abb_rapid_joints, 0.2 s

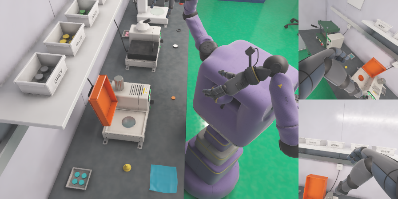R joints 74 114 1 124 91 -89 79, 249 -462 1488, 73 8 -68, 49 -75 44, 78, tips 17 -7 105, 26 87 107, 7 87 107. L joints 111 25 -42 101 85 -100 121, 407 48 1472, 3 -83 -55, -92 -24 31, 83, tips 17 11 104, 26 -92 107, 7 -92 107. Torso joints 408. Camera 950 360 2051, -40 -52 -76, -79 61 0
T_ROB_R: MoveAbsJ [74.4,114.4,1.1,123.7,91.1,-88.8,79.0], vmax, fine, tool0;
T_ROB_R: g_MoveTo 78.0;
T_ROB_R: Set_thumb [16.8,-6.6,105.3];
T_ROB_R: Set_index [26.3,87.0,106.7];
T_ROB_R: Set_middle [7.2,87.0,106.7];
T_ROB_L: MoveAbsJ [110.8,24.6,-42.1,101.5,85.4,-100.1,120.7], vmax, fine, tool0;
T_ROB_L: g_MoveTo 82.6;
T_ROB_L: Set_thumb [16.7,10.8,104.2];
T_ROB_L: Set_index [26.3,-91.8,106.6];
T_ROB_L: Set_middle [7.2,-91.8,106.6];
Set_torso [408.1];

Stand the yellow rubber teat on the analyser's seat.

T_ROB_R: MoveAbsJ [79.7,108.1,-8.1,127.0,86.9,-85.1,71.9], vmax, fine, tool0;
T_ROB_R: g_MoveTo 56.8;
T_ROB_R: Set_thumb [16.8,6.4,105.3];
T_ROB_R: Set_index [26.3,75.0,106.7];
T_ROB_R: Set_middle [7.2,75.0,106.7];
